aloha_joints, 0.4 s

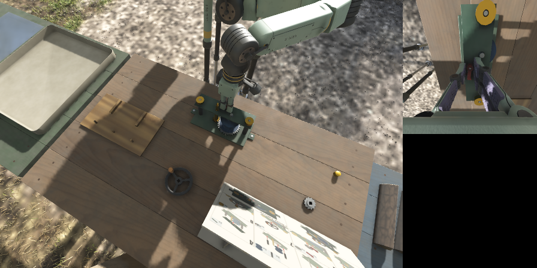R joints -76 106 76 121 69 93 -125, 610 83 932, 0 0 -100, 98 -21 0, 16. Torso joints 618. Base. Camera 989 116 1496, -39 -14 -91, -29 96 -2
[-1.326, 1.858, 1.330, 2.106, 1.201, 1.625, -2.188, 0.14, 0.618, 0.000, 0.000, 0.000]

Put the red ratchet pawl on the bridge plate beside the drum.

[-1.326, 1.858, 1.330, 2.106, 1.201, 1.625, -2.188, 0.00, 0.618, 0.000, 0.000, 0.000]
